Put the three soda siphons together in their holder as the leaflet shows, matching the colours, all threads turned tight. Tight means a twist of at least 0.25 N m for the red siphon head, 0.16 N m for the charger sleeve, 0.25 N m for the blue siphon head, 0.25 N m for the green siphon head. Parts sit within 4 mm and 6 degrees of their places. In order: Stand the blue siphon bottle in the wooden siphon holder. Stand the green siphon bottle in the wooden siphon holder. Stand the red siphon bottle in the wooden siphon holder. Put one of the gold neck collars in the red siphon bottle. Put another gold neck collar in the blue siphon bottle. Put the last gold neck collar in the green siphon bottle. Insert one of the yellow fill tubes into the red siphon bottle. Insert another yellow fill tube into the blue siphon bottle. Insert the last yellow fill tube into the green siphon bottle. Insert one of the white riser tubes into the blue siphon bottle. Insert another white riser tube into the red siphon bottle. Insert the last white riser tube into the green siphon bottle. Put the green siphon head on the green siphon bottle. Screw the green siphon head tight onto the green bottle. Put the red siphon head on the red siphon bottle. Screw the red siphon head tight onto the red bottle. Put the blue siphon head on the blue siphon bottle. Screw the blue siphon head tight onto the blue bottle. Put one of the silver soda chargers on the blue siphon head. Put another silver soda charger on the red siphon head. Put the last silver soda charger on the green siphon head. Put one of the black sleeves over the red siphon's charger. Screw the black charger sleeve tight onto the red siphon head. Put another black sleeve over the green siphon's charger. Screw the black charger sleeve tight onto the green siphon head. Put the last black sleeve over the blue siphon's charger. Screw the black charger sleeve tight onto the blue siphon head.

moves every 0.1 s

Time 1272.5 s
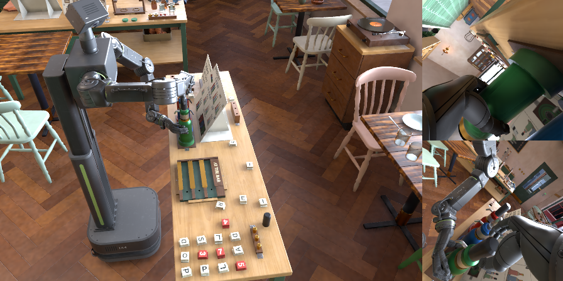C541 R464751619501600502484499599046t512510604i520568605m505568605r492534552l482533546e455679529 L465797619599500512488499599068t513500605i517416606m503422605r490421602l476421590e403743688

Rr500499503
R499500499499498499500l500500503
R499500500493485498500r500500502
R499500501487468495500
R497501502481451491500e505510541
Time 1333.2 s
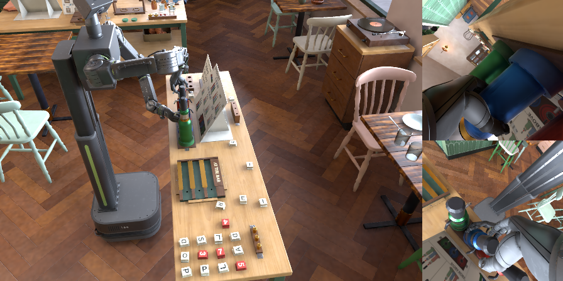C541 R461751644545588517418548469046t512510604i520568606m506568605r492534556l482533550e452676579 L462797644599500514486500599067t513499605i517418606m503422605r490421602l477422590e389754717

R500499496499430500500t500505500i500495500m500495500e498490501
R500500496499437500500e497487502
R501500498499450500500t500505500i500495500m500495500e498490503 Li500504501r500505500l501504501
R500500499500468500500t500504500i500499500m499500500
R500499499t500504500
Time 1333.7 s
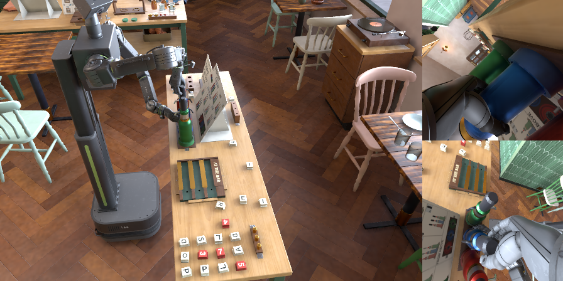C541 R461751644523588541458547422036t513515605i520565606m505564605r492534556l482533550e451671579 L462797644599500514486500599067t513500605i517417606m503422605r489421602l477422591e389753717

Rt500506499i500495499m500496499r500500499l500500499 Lt501476499m501508500l500501501
Rt501512497i499490498m500492498r500500497l500500498
Rt500507499i499492499m500494499
Rt500509498i499492499m500494498l501500498
Rt500512498i499492499m500493498r500500498l501500498
Rt500513497r500500498
Rm500493498r500500498l500500498
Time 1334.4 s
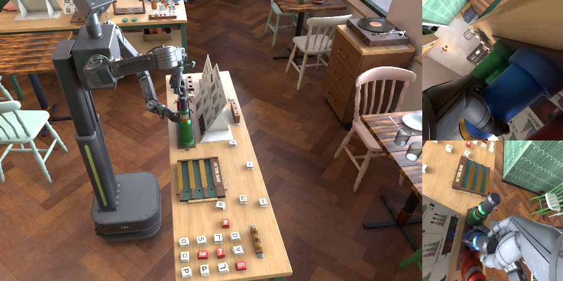C541 R461751644521588542460547421033t513517604i520563605m505562605r492534552l483533547e451671579 L462797644599500514486500599067t513499605i517417606m503422606r489421602l477422590e389753717

Rr500500498l500500498
R499499499i499491498m500492498r500500498
hold
Rr500501498l500501498
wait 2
R498499500500516499500
R498499501500533499500i499492499r500501499l500501499e499497505
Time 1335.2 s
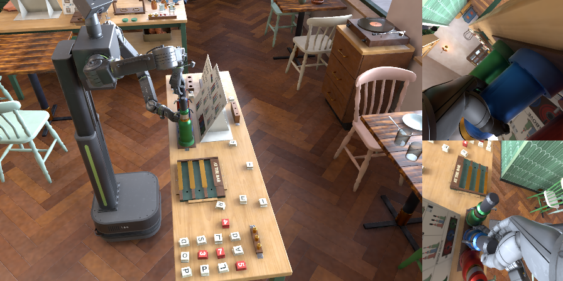C541 R461751644525588540454547424033t512517604i520562605m505562605r492535548l482534543e451671579 L462797644599500514486500599067t513499605i517417606m503422606r489421602l477422590e389753717

R497499502501552500500t501514497
R497499503501564500500t502516496i499491498m500491497e499497506
R497499504501571500500t502513498i499492499m500492498r499501499 Lt501477499m500508500r501505501l501503501
R498499504501574500500
R499499504501575500500
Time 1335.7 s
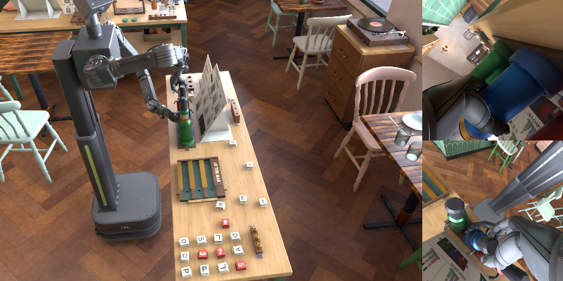C541 R461751644547588506413547488033t512517604i520563606m505563605r491536547l482535542e451670581 L462797644599500514486500599067t513499605i517417606m503422606r490421602l477422591e389753717

R500500503501576500500t502513497i499492498e502507495
R501500503501576500500
R502500503501576500500e501504492
R502499502501576500500t502515496i499491498m500491497e501504492
R503499501500576500500t502517496i499490498m500490497
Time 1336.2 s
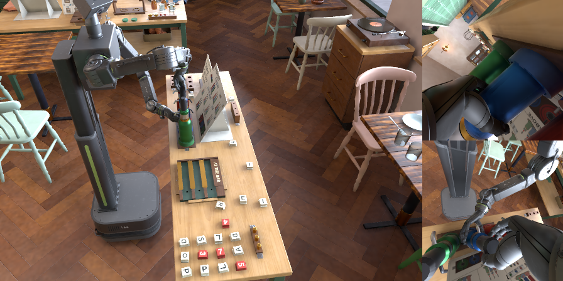C541 R461752644529588463445547569032t512518604i520562605m505563605r491536547l482535542e451671580 L462797644599500514486500599067t513499605i517417606m503422606r490421603l477422590e389753717

R503499500500576500500t503519495i498489498m500489497e499497492
R503499499500576500500e499496494
R503499499500576499500m499488496
R503499498500576499500
R502499497500576499500e497489497 Li499505501r500504500
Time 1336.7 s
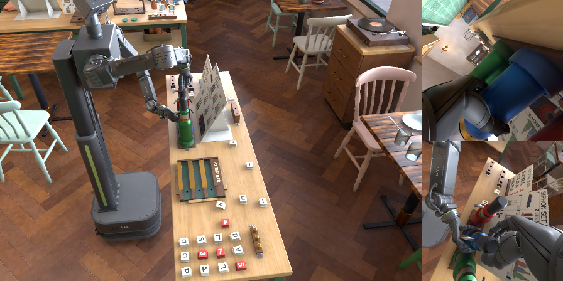C541 R462752643484588456531547583032t513518604i520563605m505563605r491536547l482535542e451669577 L462797644599500514486500599067t513499605i517417606m503421606r490421603l477422590e389753717

R502499497500576500500
R501499496500576500500t501511498i499492499m500492498
R501499496500576500500e498493500
R499500496500576500500e499497500
R499500495500576500500t502513497i499491498m500491497
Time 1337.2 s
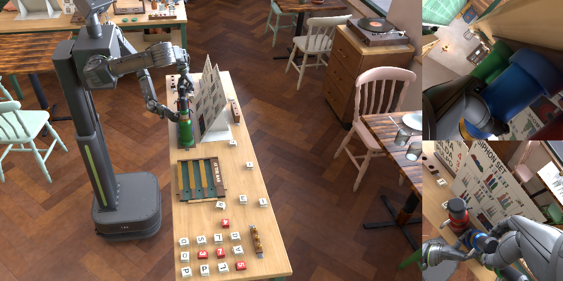C541 R461752643454588492587547516032t512518604i520563606m505563605r491536547l482535542e450666577 L462797644599500514486500599067t513499605i517417606m503421606r489421602l477421590e389753717

R498500495500576500500t502516496i499490498m500490497
R497500496500576500500t503518496i499489498m500489497e501503502
R496499496500576500500t502519495e502505503
R495499497500575500500e502505505
R495500498500569501500m500489496e501502507
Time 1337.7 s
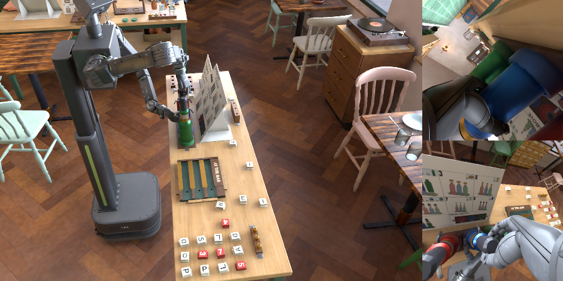C541 R461752643470589535559546434032t513518604i520562605m505563605r491536547l482535542e450666577 L462797644599500514486500599067t513499605i517417606m503421606r489421602l477422590e389753717

R495500499501560501500t502514496i499491498m500491497e500500508
R496500500501541501500t501505499i500497499m500497499
Rt500499500i500501500m500501500
R498499499500510500500t500499500
R499499499t500498500i500502500m500502500
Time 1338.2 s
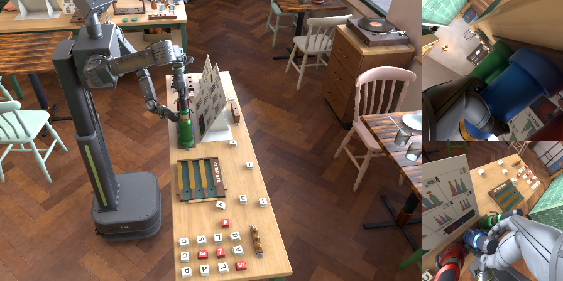C541 R461752643488588545524547415036t512516604i521564605m505564605r491536547l482535542e450666580 L462797644599500514486500599067t513499605i517417606m503421606r489421602l477422590e389753717

R499499499500501500500t500498500i499502500m500503500
Rt500497500i499503500m500504500
Ri499503500m500502500
R499500500i500502500
Rt501498500r500499502l500499502
R499500500500497500500i500499500r500499503l500499503
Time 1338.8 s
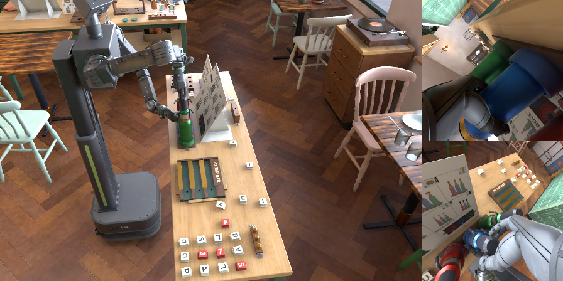C541 R461752643488588545523547415042t512513604i520568605m505567605r491536547l482535543e450666580 L462797644599500514486500599067t513499605i517417606m503421606r489421602l477422590e389753717

R500500500500484500500t500499500r500498506l501498505
R501499500500467500500l500500503
R502499500500449500500r500500503l500500501
R502499501500437500500r500500502l500500501e501504491
R502500501500430500500
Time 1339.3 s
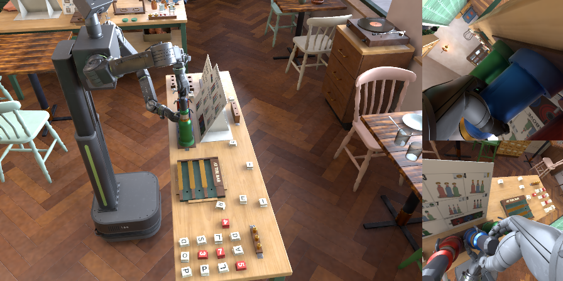C541 R461752643469588535559547434043t512512604i520567605m505567605r491534553l482534547e450667577 L462797644599500514486500599067t513499605i517417606m503421606r489421602l477422590e389753717

R502500502500426499500r500500502l500500501
R501499503500425499500l500500501e502508492
R501499503500424499500l500500501
R500499503500424499500l501500501e502509496 Li501504501r500505500l500504501
R499500503500424499500
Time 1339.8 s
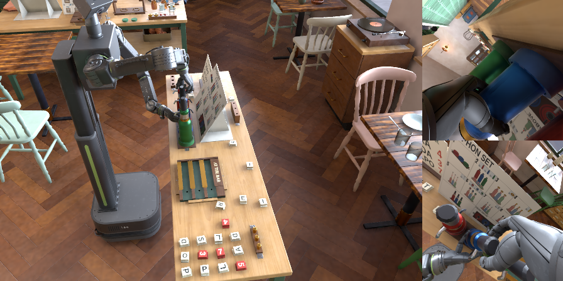C541 R461752643454588492587547515043t512512604i520567605m505567605r491534555l482533549e451670575 L462797644599500514486500599067t513499605i517417606m503421606r489421602l477422590e389753717

R498500503500424499500l501500501
R497500503500424499500e503514499
R497499502500424500500
R496499502500424500500
R496499502500424500500e503516504
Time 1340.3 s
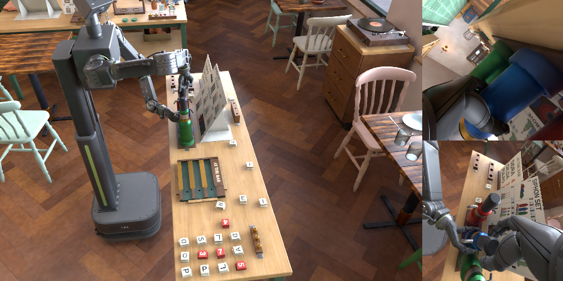C541 R461752643484588456531547582043t512512604i520567605m505567605r491534555l482533550e452675574 L462797644599500514486500599067t513499605i518417606m503421606r489421602l477422590e389753717

R495500501500424500500e502513504
R495500500500424499500e502513505
R495500499500424500500e502514505
R496499498500424500500e502513506
R496500498499424500500e501504507
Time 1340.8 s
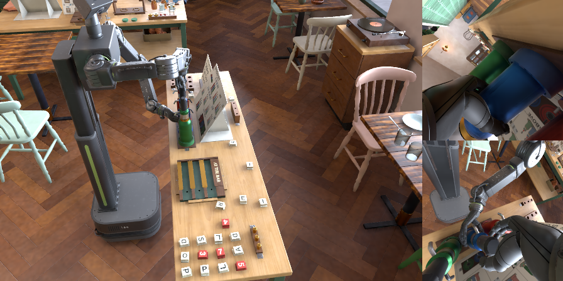C541 R461752644530588463445547569043t512512604i520567605m505567605r491534555l482533550e453681575 L462797644599500514486500599067t513499605i518417606m503421606r489421602l477422590e389753717

R496500497500424500500e499490510
R496500497499424500500e498484511
R497500496499424500500e498487506
R498499496499425500500e498488507
R499499496499425500500e498489504
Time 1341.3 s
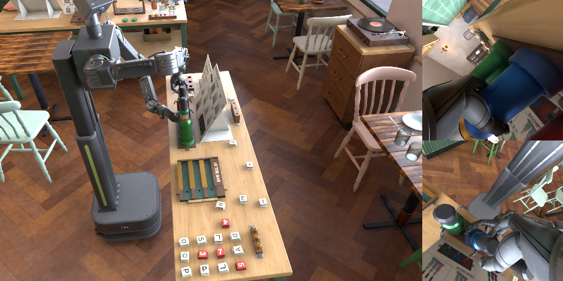C541 R461752644547588507413548488043t512512604i520567605m505567605r491534555l482533550e452677578 L462797644599500514486500599067t513499605i518417606m503421606r489421602l477422590e389754717

R500499496499425500500t500503500i500497500m500498500e497483505
R500499496499431500500t500505500i500495500m500495500e497485503
R501500497499440500500i500495500e498490501
R500500498500459500500t500504500i500499500m500496500
Rt500500501i500499500m501500500
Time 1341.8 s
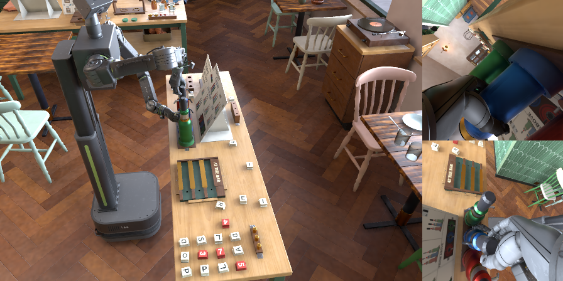C541 R461752644525588540454547425035t513516604i520564606m505563605r491534555l482533550e451672579 L462797644599500514486500599067t513499605i518417606m503421606r489421602l477422590e389753717

Rt500508499i500495499m500497499r500500499l500500499 Li499504501m499509499r501506501l502504501
Rt501517496i499490498m500493498r500500497l500500498
Rt502522494i499488498m500491497
Rm500490497l501500498 Lm500508500r500504500l501503501
R500499500t501517495r500500498l501500498
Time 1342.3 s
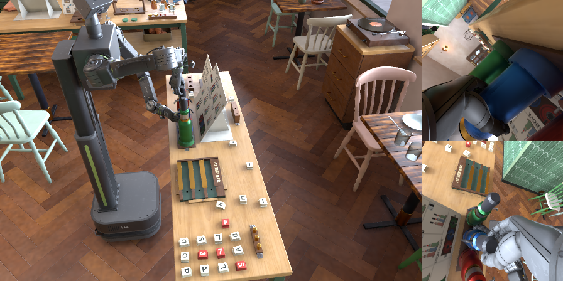C541 R461752644521588542460547421032t513518604i519563605m505563605r491534553l482533547e451672579 L462797644599500514486500599068t513499604i517416606m503422606r490421602l478422590e389753717

Rt501514497i500491498m500491498r500500498
R500499500501502499500r500500498l500500498
R499499500501516499500r500500498l500500498
R498499501501532499500i499491499r500500498e500500503 L499500500
R497500502501551500500t502516497r500501498l500501498
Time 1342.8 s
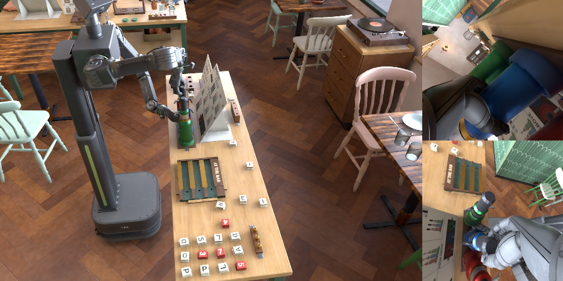C541 R461752644530588536445547431033t511517604i520562605m506563605r492534549l482533544e451672579 L462797644599500514486500599068t512499604i517416606m503421606r489421602l477422590e389753717

R497500503501563500500t503518495i499490498m499490497r500501498e499497506 Lr500505500l500504502
R498500504501571500500t504521495i499489498m499489497
R499500504501574500500t504522494m499488497r500501499l500501499e498493505
R500500504501576500500e501503499
R501500503501576499500i499488498r500501499e501503497 Ll501506502
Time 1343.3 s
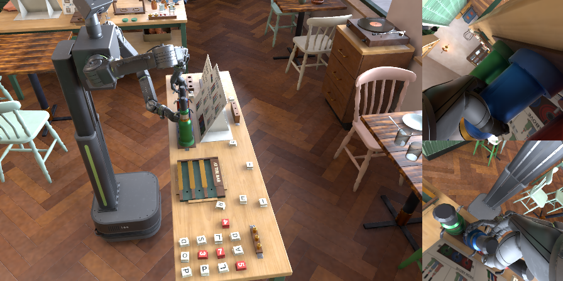C541 R461752644547588497412547505032t511518604i520562605m505563605r492535548l482535543e451671582 L462797644599500514486500599068t512499604i517416606m503421606r489421602l477422591e389754717

R502500503501576499500
R502500502501576499500e501503493
R503500502501577499500
R503500501501577499500t505521494i499488497m499487496e500501490
R504500500501577499500
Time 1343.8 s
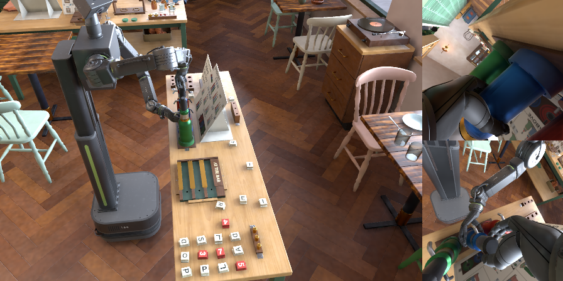C541 R462752644521588458460547579032t511518604i520562605m505563605r492536547l482535542e451672579 L462797644599500514486500599068t512499604i517416606m503422606r489421602l477422591e389753717

R503500499500576499500
R503500498500576500500e498492495
R502500498500576500500t505520494i498487497m501491497
R502500497500576500500
R501500496500576500500e497489499
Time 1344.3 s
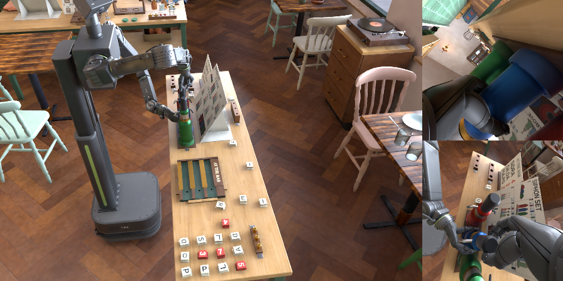C541 R462752643475589461547547575030t513519604i521563605m505560605r492536547l482535542e451669577 L462797644599500514486500599068t513500604i517417606m502422606r489422602l477423591e389754717

R501500496500576500500e498493498 Ll501504501
R500500495500577500500
R499500495500577500500
R498500495500577500500e500500500
R497500495500576501500
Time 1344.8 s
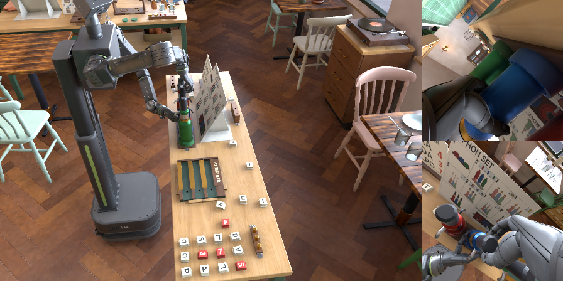C541 R461752643454589502589546498030t513520604i521563605m505561605r492536547l482535542e450666577 L462797644599499514486500599068t513501604i517417606m502423606r489422602l476423591e389753717

R497501495500576501500 Lt500475499l502502501
R496501496500576501500e500499508
R495501497500575501500e499496511
R495500498500570501500e499496512
R495500498500560501500t502515496i498490498m500493498e499498510 Lm501507499l501504501
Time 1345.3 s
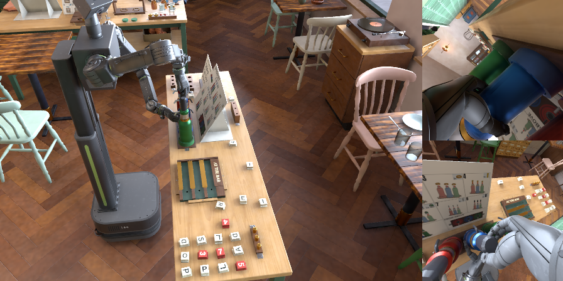C541 R461752643477589540547546425030t513519604i521563605m505560604r492536547l482535542e449665579 L462797644599500514486500599068t512500604i517417606m503422606r489422602l477423591e389753717

R497500499500542501500t501505499i499497499m500498499e500500506
Rt500499500i500501500m500501500
Ri500501500m500502500
Rt501499500i500502500m500502500
Rt502499500i500503500m500503500
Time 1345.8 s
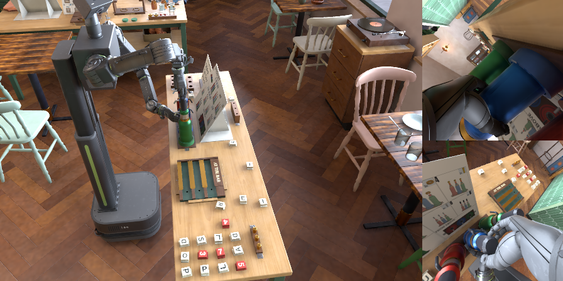C541 R461752643488588545524547415035t512516604i521565605m504562604r492536547l482535542e449665581 L462797644599500514486500599068t512500604i517417606m503422605r489422602l477423591e389753717

Rt502495500i500505500m500504500r500499501l500499501
Rt501495500i499502500m500504501r500498503
Rt500496500i499500500m501503501r500499505l500499503
Rr500499504
R499500500500497500500t499500500l501499505
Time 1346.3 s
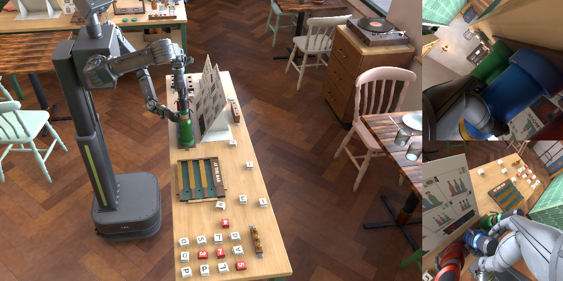C541 R461752643488588545524547415043t513511604i520567605m505567605r492534552l482534545e449665581 L462797644599500514486500599068t512500604i517417606m503422605r489422602l477423591e389753717

R500500500500484500500r500500502
R501500500500467500500r500500502l500499503
R502499501500450500500e501503493
R502499501500437500500r500500502l500500501
R502499502500430499500
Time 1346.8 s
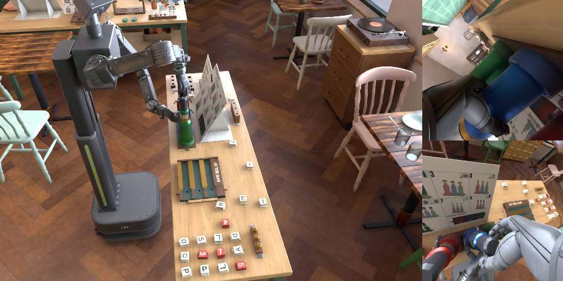C541 R461752643466588532565547440043t512511604i520567605m505567605r492534555l482533549e450666579 L462797644599500514486500599068t512500604i517417606m503422605r489422602l477423591e389753717

R501500502500426499500e502507491
R501500503500425499500 Lt501476499i501504501r500505501l500503501
R500500503500424499500
R500499503499424499500e502510494
R499500503500424499500
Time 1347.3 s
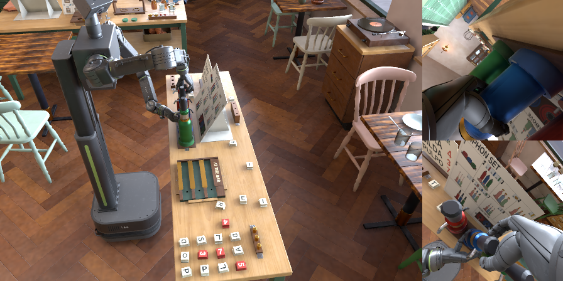C541 R461752643455588487585547524043t512511604i520567605m505567605r492534555l482533550e451669575 L462797644599500514486500599068t512500604i517417606m503422605r489421603l477422591e389753717

R498499504500424499500
R498499504500424500500e503513498 Lm500508500r501504500
R497500503500424500500
R496500502500424500500
R496500501500424500500e503516502
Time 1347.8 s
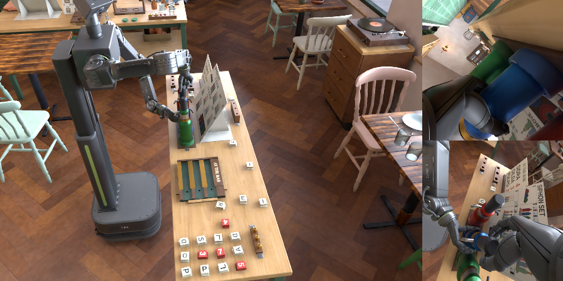C541 R461752643488588455523547585043t512511604i520567605m505567605r492534555l482533550e452675575 L462797644599500514486500599068t512499604i517417606m503422606r490421602l477422591e389753717

R496500500500424499500e503516504
R495500500500424499500e502513503
R495499500500424500500e502513505
R495500499500424500500e502513506
R496499498499424500500e501508506
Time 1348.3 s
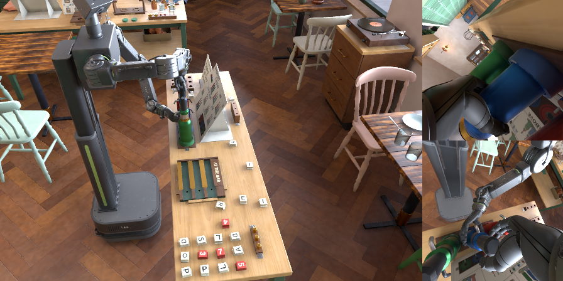C541 R461752644533588467439547563043t512512604i520567605m505567605r492534555l482533550e453680576 L462797644599500514486500599068t512499604i517417606m503422606r490421602l477422591e389753717

R496500497499424500500e500498508
R497500497499424500500e498486509
R497499496499424500500e498485508
R498499496500424500500e498487505
R499499496499424500500e498487505
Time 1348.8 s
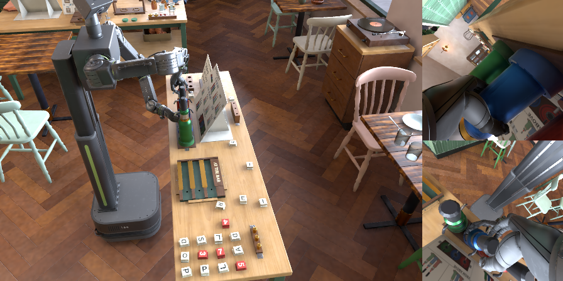C541 R461752644546588512415548479043t512512604i520567605m505567605r492534555l482533550e452677578 L462797644599500514486500599068t512499604i517417606m503421606r490421602l477422591e389754717

R500500496499426500500t500503500i500497500m500497500e498489502
R501500496499431500500t500505500i500495500m500495500e499494500
R501500497499441500500i500495500m500495500e499495499 Lt502477499i499505501r500505500l501504502
R500499498500459500500t500504500i500495500m500495500
R500499499500477500500t500499500i499500500m500499500e499495501
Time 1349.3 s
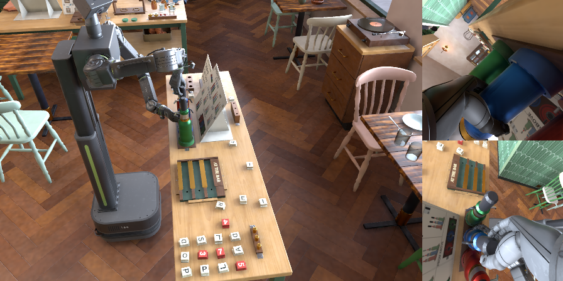C541 R461752644524588541456547423035t513515604i520563605m505562606r492534555l482533550e452674579 L462797644599500514486500599067t513500604i517418606m503422606r489421602l477422591e389753717

Rt500508499i499497500m500497499r500500499 Ll501506502
Rt501517497i499493499m500493498r500500498l500500498
Rt501523494i499489497m500489496r500500497l501500498
Ll501504501
Ri499488498m500487496r500500498l501500498
Rr500500498
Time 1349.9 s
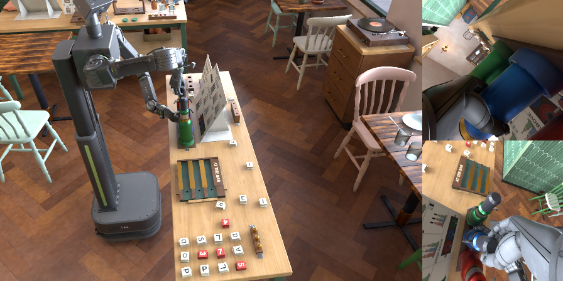C541 R461752644521588542460547421032t513518604i520562605m505563605r492534552l483533547e452673579 L462797644599500514486499599067t513500604i517418606m503422606r489422602l477422591e389753717

R499500500500503499500r500500498l500500498
R499500500501516499500
R498500501501533499500t500521494r500500498l500500498
R498500502501550499500e500500504
R498500503501563500500
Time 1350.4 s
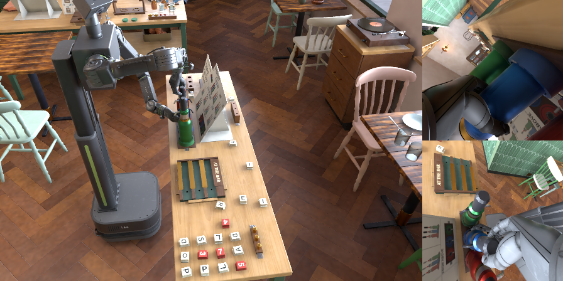C541 R461752643535588531435547440032t510518604i520561605m506563605r492534549l482533544e452673580 L462797644599500514486499599067t513500604i517418606m503422606r489422602l477422591e389753717

R498500504501571500500t504521495m499486496r500501499l500501499e499496505
R499500505501574499500e498493504
R500500505501575499500e499497500
R501500504501576499500t505521494i499490497m500487496r499501499l500501499e500501496
R502500503501576499500
